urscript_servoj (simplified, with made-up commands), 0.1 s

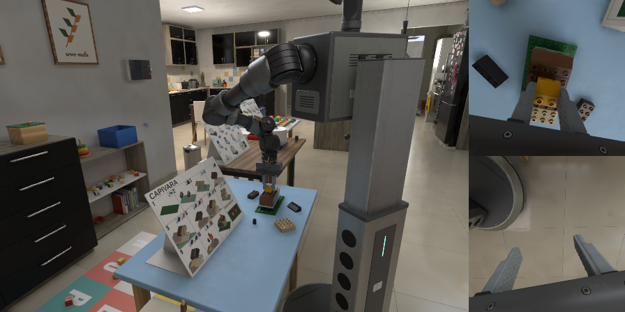R joints 65 66 -121 130 -50 -39 -89, 241 -380 141, 0 0 -100, 78 -63 0, 74. L joints 64 21 -118 118 -68 -38 136, 291 162 105, 0 0 -100, 76 65 0, 30. Torso joints 888. Base. Camera -670 797 619, 86 -41 -30, -44 -90 -3
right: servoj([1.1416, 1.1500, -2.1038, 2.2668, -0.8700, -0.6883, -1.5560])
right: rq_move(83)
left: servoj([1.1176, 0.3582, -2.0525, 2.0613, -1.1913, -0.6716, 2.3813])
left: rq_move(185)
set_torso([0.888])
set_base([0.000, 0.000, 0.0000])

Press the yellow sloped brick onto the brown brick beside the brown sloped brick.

left: servoj([1.1157, 0.3581, -2.0522, 2.0567, -1.1891, -0.6707, 2.3770])
left: rq_move(255)
